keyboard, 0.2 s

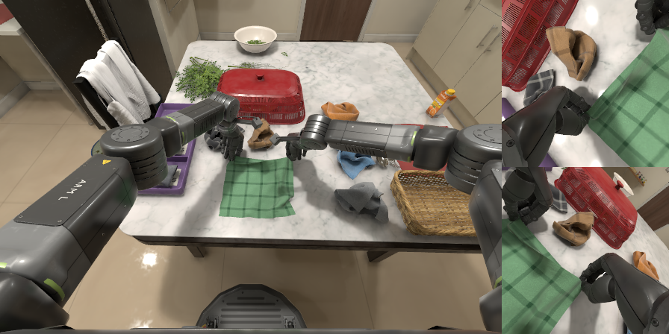R 142 598 477, 2 99 -12, -12 12 99, 0, tips 14 50 120, 22 59 126, 5 52 123, -13 50 122, -28 52 109. L -66 620 497, -19 86 -47, -32 -50 -80, 0, tips 14 -51 120, 25 -53 125, 3 -55 125, -13 -49 122, -28 -51 109. Base. Head 0 52. Camera 641, 0 80 60, 100 0 0

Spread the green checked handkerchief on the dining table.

R> d1 r2 s1 i7 j1
